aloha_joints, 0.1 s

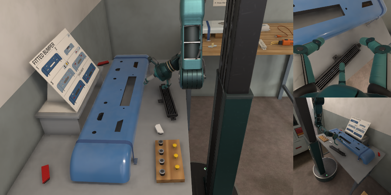R joints 90 -30 118 57 -86 36, 235 -206 148, 42 -54 -73, -81 -58 -3, 103, tips 0 -60 152, 52 30 153, -52 30 153. Torso joints 837. Base. Camera 169 988 845, 8 -82 -56, -100 -6 -6
[1.565, -0.518, 2.058, 1.002, -1.508, 0.627, 0.70, 0.000, -0.060, 0.152, 0.052, 0.030, 0.153, -0.052, 0.030, 0.153, 0.837, 0.000, 0.000, 0.000]

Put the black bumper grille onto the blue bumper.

[1.554, -0.455, 2.051, 0.902, -1.517, 0.896, 0.70, 0.000, -0.060, 0.152, 0.052, 0.030, 0.152, -0.052, 0.030, 0.152, 0.837, 0.000, 0.000, -0.001]
